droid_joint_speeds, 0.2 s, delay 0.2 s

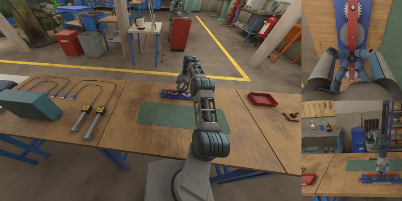R joints 24 -27 59 39 0 82 -130, 743 -47 77, 0 0 -100, -67 74 0, 27, tips 0 -22 158, 24 0 158, 0 25 158, -23 0 158. Torso joints 588. Base. Camera 19 169 696, 67 5 -74, 7 -100 0

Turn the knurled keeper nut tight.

[-0.16, 0.20, -0.07, 0.14, 0.02, -0.05, 1.99, 0.94, 0.000, 0.005, 0.001, -0.005, 0.000, -0.001, 0.000, -0.007, -0.001, 0.008, 0.000, -0.002, 0.000, 0.000, 0.000, 0.00]
